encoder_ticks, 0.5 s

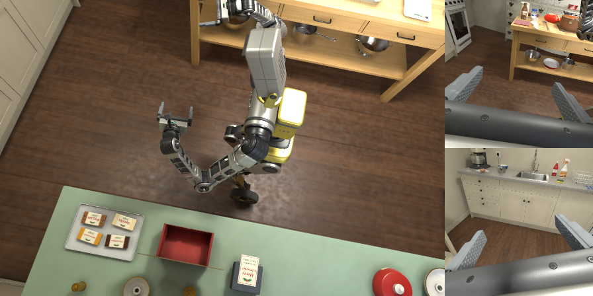R joints 18 73 30 134 -105 68 10, 420 -315 394, 94 25 -22, 31 -90 30, 110. L joints 38 27 3 116 -80 91 -30, 407 124 287, 16 -95 -28, -99 -14 -9, 110. Torso joints 344. Base. Camera 159 708 1428, 2 -37 -93, -97 -23 8
2253,2877,2390,3569,852,2820,2158,110,2476,2358,2081,3372,1140,3085,1704,110,344,0,0,2048

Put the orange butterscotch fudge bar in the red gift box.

2254,2878,2391,3570,853,2820,2159,110,2475,2358,2083,3374,1142,3086,1705,110,344,125,2,2063
